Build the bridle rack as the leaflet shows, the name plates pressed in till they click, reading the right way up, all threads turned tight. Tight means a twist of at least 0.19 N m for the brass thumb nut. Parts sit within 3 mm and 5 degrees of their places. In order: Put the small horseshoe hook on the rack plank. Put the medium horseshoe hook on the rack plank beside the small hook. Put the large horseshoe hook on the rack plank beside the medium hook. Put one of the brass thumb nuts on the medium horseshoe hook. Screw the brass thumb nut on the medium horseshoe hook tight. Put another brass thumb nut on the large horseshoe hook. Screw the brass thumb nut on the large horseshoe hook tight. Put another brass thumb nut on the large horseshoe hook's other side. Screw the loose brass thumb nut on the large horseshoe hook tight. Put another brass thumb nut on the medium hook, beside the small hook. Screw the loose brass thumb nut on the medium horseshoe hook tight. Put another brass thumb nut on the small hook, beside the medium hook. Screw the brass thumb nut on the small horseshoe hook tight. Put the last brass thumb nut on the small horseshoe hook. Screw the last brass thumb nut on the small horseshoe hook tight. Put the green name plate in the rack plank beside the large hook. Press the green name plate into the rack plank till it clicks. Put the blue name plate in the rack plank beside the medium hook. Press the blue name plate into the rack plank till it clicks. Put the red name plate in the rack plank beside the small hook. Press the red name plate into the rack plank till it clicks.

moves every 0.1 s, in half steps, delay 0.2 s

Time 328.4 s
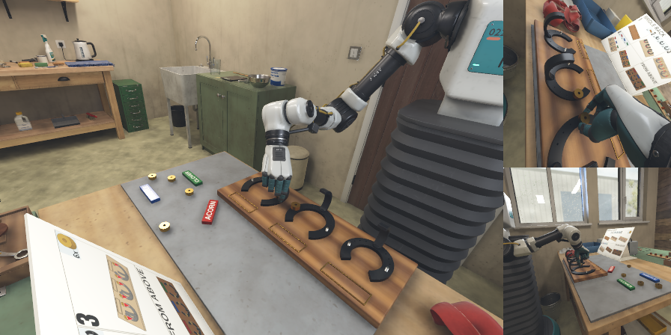C530 R526600385500600500498500400008t514529624i516561625m507544570r490540562l479540556e584563459

R500496498500542500500
R500496500502542500500t508525491m500500497r500501497l500500498
R502496500502542500500
R502496500502542500500t510525491m500500497r500501498l500501498
R502496500500542502500
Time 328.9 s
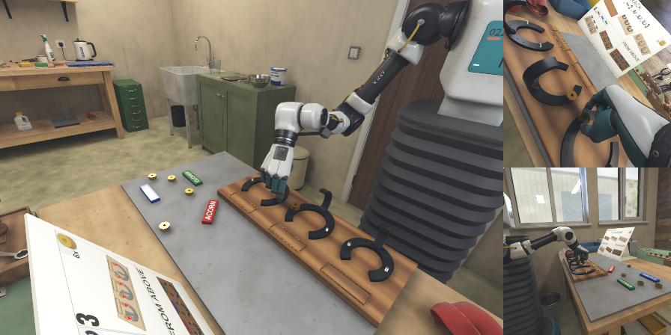C530 R526600386501600500464500407007t510530624i519561625m507544565r490541558l478540553e592567459

R500496500500542502500t514525491m500501498r500501499l500501499
R500496500500542502500
R500496500502544500500t516525491r500501499
R502496500502542500500t517526491
R502496500502532500500
